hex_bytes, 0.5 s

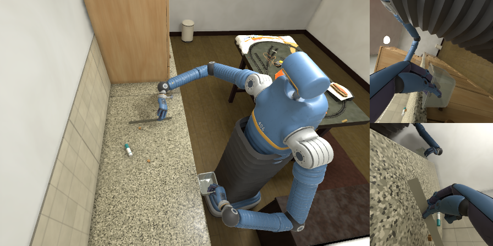R -135 1085 901, -36 84 -41, 40 -26 -88, 0, tips 15 37 143, 24 49 142, 7 49 142, -9 35 58. L 232 1166 387, -37 85 37, -11 36 -93, 0, tips 15 -32 144, 23 -48 143, 6 -47 142, -11 -45 137. Camera 2032, 4 78 62, 100 -5 0

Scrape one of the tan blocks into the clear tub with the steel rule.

88894E9637AE8A971CFFF8008008008008008008008008008008008007F88137FC85F7FF7BAFFF800800800800800800800800800800800800
